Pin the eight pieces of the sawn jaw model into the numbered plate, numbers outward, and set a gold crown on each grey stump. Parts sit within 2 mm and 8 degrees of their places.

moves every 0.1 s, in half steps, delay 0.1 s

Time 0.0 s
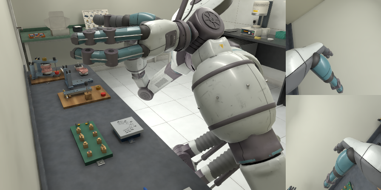C526 R449549510497494400400494504119t521486652i530630654m506630655e507660600 L476516353400493504505486599119t521513652i530370654m506370654e573603317

hold
B496499503
B487496513
B474492526
B461487539
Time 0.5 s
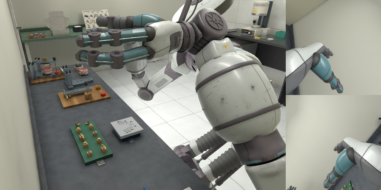C526 R450549508499494400400494502119t521486652i530630654m506630655e507660599 L481517351400493502503486599119t521513652i530370654m506370654e576603317

B450483548
B442479556
B437477561
B436477563
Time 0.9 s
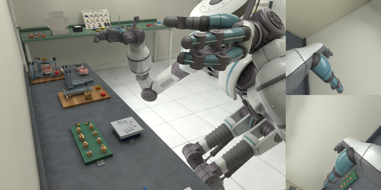C526 R470549497513494401401494488119t521486652i530630654m506630655e511660596 L522516347401492488489486598119t521513652i530370654m506370654e616603325

B438478561
B444480556
B451483548
B462487538
